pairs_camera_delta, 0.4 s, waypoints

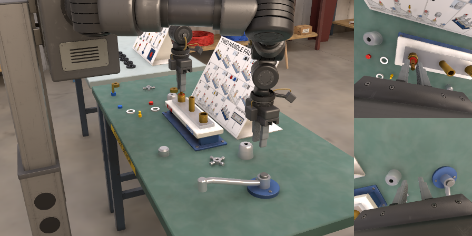R 247 67 1165, 2 91 42, 36 38 -85, 29. L 17 -118 1492, 3 91 42, 36 38 -85, 19. Base. Camera 1505, -2 -91 -42

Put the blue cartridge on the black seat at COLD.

R: position x=+0 y=+0 z=+0 rotation rx=+0.3 ry=+0.0 rz=+0.0 | L: position x=-26 y=-47 z=+0 rotation rx=+0.1 ry=+0.6 rz=+0.3 grip=+13 | base forward=+0 left=+0 turn_left=+0.0
